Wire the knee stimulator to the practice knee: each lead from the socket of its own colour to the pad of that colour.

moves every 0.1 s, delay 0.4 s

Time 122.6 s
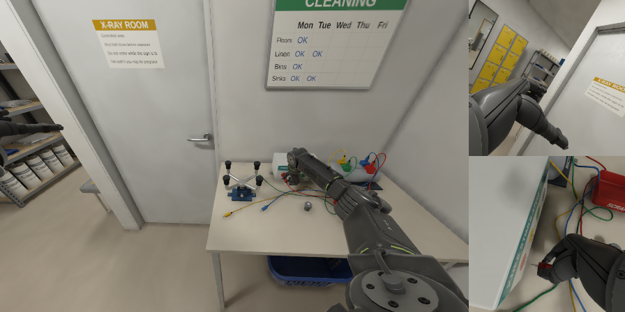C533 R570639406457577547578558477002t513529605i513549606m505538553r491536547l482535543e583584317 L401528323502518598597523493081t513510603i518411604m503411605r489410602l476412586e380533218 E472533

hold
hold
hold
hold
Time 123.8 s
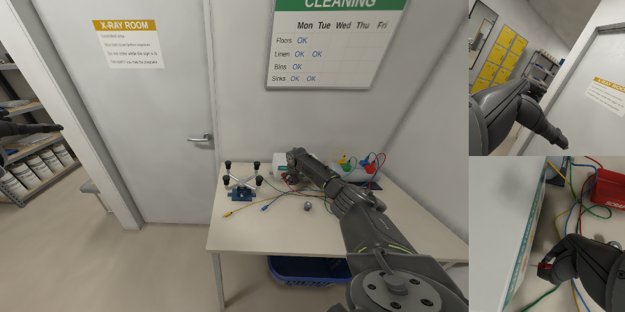C533 R570639408460577549577558472003t512528605i514549606m505538553r491536547l482535543e581585318 L401528323502518598597523493081t513510603i518411604m503411605r489410602l476412586e380533218 E472533

R499499504t503510497
hold
R499499502
hold
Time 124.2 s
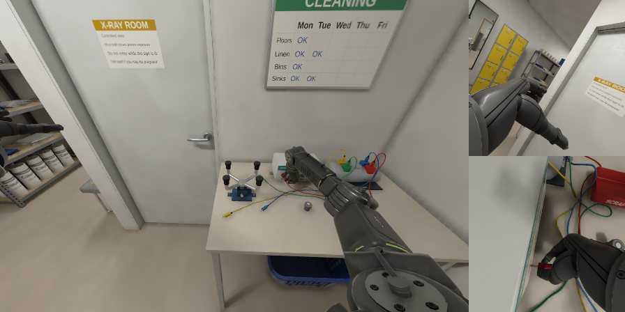C533 R570639410461578549576558470003t512528604i514549606m505538553r491536547l482535543e578584320 L401528323502518598597523493081t513510603i518411604m503411605r489410602l476412586e380533218 E472533

Rt503512497i501487495
Rt503514496i502485494
Rt504516495i503483493
Rt505520492i504480491
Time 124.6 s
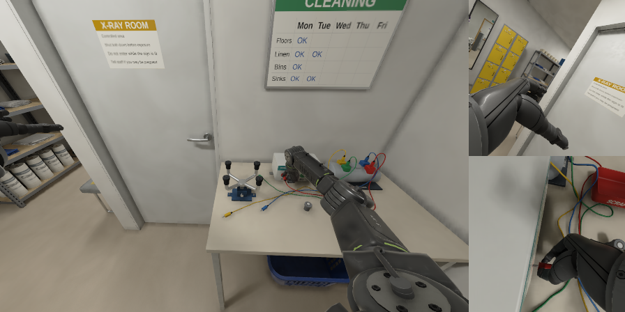C533 R570639411461578549576558470003t512528604i514549606m505538553r491536547l482535543e576584321 L401528323502518598597523493081t513510603i518411604m503411605r489410602l476412586e380533218 E472533

R500498500496499500500t506525489i505475487
R501497501493498500500
R500497503493498500500i505475487
R500498504t506525489
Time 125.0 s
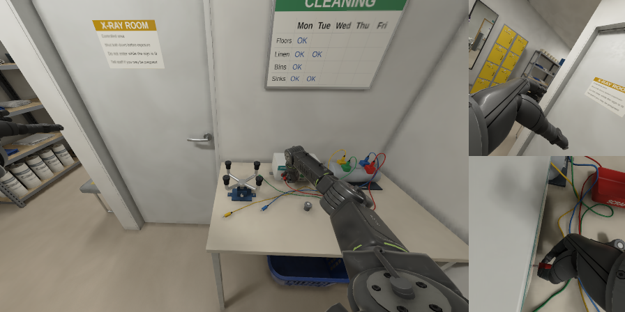C533 R570639411461578549576558470002t512528605i513549606m505538553r491536547l482535543e576584321 L401528323502518598597523493081t513510603i518411604m503411605r489410602l476412586e380533218 E472533

R499499505
R499499505499500500500
hold
hold
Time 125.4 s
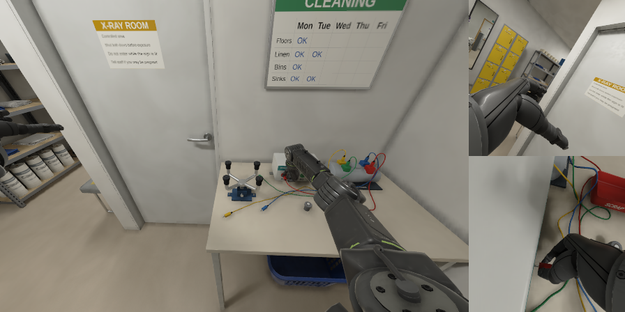C533 R570638412460580544576556468001t512529604i513549606m505538553r491536547l482535543e571582325 L401528323502518598597523493081t513510603i518411604m503411605r489410602l476412586e380533218 E472533

hold
hold
hold
hold
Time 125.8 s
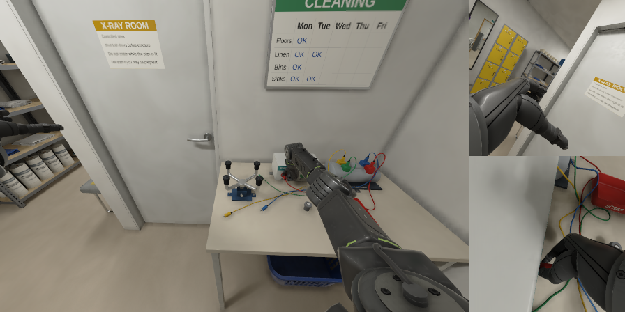C533 R570638413460581543576556467001t511530604i513549606m505538553r491536547l482535543e566580327 L401528323502518598597523493081t513510603i518411604m503411605r489410602l476412586e380533218 E472533

R500500498t504512496i502486495
R500500497t500499500i500499500
R500500496i500501500
R500500496501499500500t500499500i500501500
R499501490506494496500t500499500i500502500
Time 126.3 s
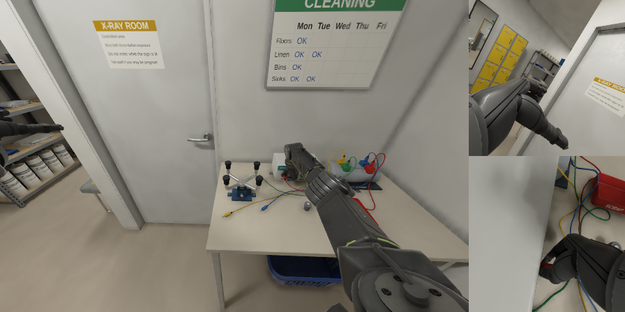C533 R570638413460581543576555467001t511530604i513550606m505538553r491536547l482535543e566580327 L401528323502518598597523493081t513510603i518411604m503411605r489410602l476412586e380533218 E472533

R498502483511487492500t500498500
R497504477515482488500t501495500i500504499m500499504r500499503l500499503
R496504475515480487500t502503500i501494499m500498510r500498509l500497507
R496503481511484491500t502505500i501493499m500499509
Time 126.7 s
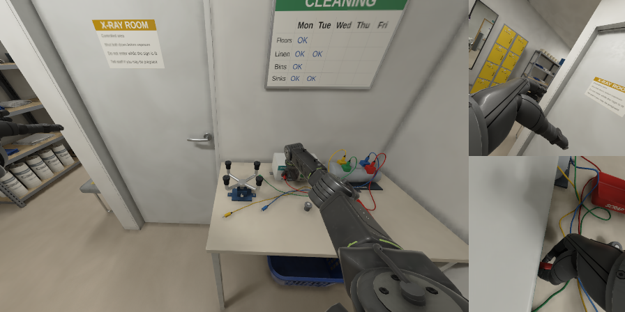C533 R570639412460581543577555469005t511527604i513552606m505538553r491536547l482535543e570582324 L401528323502518598597523493081t513510603i518411604m503411605r489410602l476412586e380533217 E472533

R496502488507490495500t501505500i500494500
Rt500504500i500495500
Rt500504500i500495500
Rt500504500i501495499
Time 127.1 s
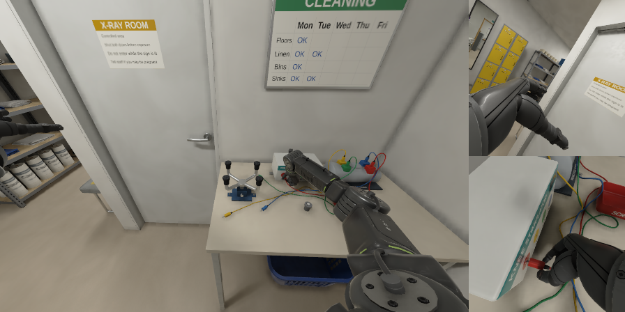C533 R569640406462579548588548492002t512528604i514549606m506536561r492534554l482532549e586585315 L401527323502518598597523493081t513510603i518411604m503411605r489410602l476412586e380533218 E472533

Rt500504500i500497499
Rt500504500i500499500
R500498499t500505500
Rt500505500
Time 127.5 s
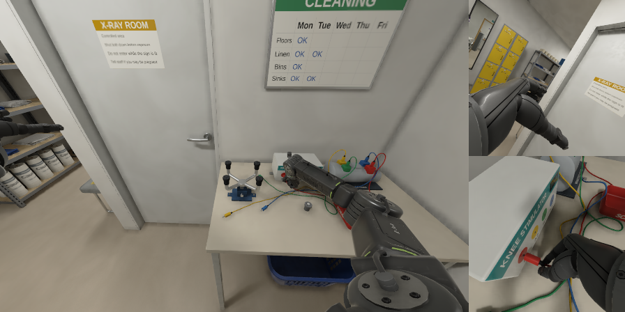C533 R569641405461578549589546497000t513533604i514544606m505537562r492534556l482532550e589585313 L401528323502518598597523493081t513510603i518411604m503411605r489410602l476412586e380533218 E472533

R500499500t501509497i502489496m500500499r500500499
R500499501t502514495i503484494m500500497r500500497l501501498
R500499502
R499499504t502514494i503484493m500500497l501501498
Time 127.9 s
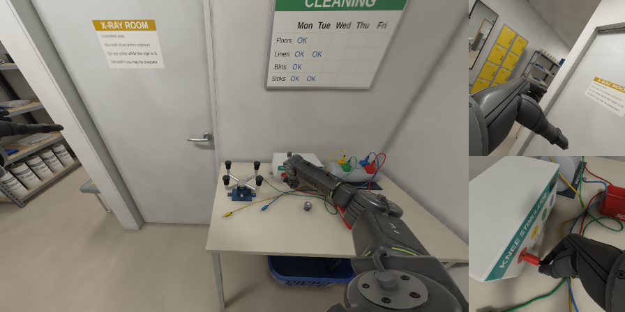C533 R569640405461578549588546497000t512535605i514546606m505537562r492534556l482532550e589585313 L401528323502518598597523493081t513510603i518411604m503411605r489410602l476412586e380533218 E472533

R499499506t503516493i504482492m500500497r500500498l501500498
R498500508t503519492i504480491r500500498
R498500509t504521490i504478489m500500497r500500498l500500498
R498500510t506522489i505476487r500500498l500500498
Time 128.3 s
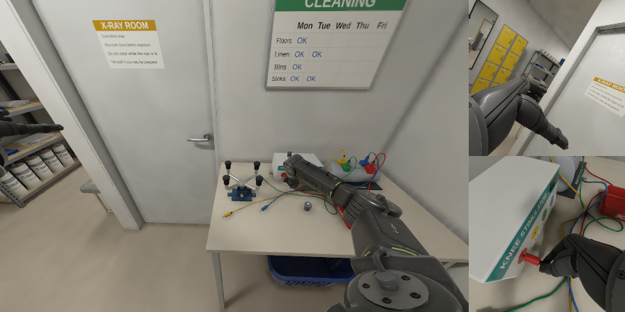C533 R569640406461578549589546497000t511536605i514543606m505537559r492534553l482533548e588585314 L401528323502518598597523493081t513510603i518411604m503411605r489410602l476412586e380533218 E472533

R499500510t507524488i505474485m500500498r500500498
R498499510i505474486m500500498r500500498l500501498
R499499510t509521489m500500498r500501498
hold
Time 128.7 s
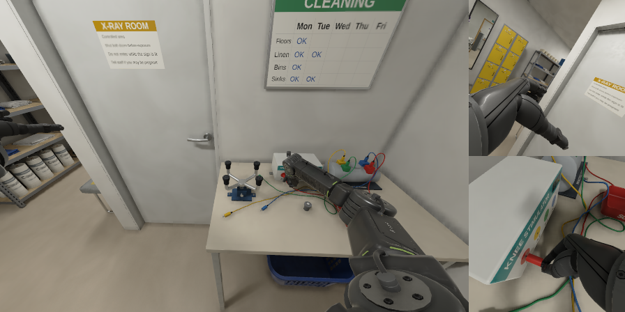C533 R569641408461578549589546496000t507539603i514542605m506537556r492534551l482533545e586586315 L401528324502518598597523493081t513510603i518411604m503411605r489410602l476412586e380533219 E472533

hold
hold
Rt510520490m500501499r500501499l500501499
hold
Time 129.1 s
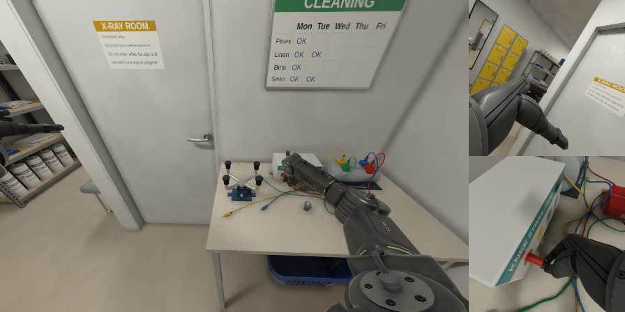C533 R568641409461578548589546496000t505541602i514541605m505537554r492535548l482534543e584587317 L400527324502518598597523493081t513510603i518411604m503411605r489410602l476412586e380533219 E472533

hold
R499497502
R499497498t510519491i505476487
R500497496t509511495i503485492m500499501r500500501l500500501
R500497494500499500500t507493501i500503499m500499503r500499505l501499503
R500496494t506481503i498516501m500499505l501498506
R501495493t507479503i498519501m500499507r500499507l500499504
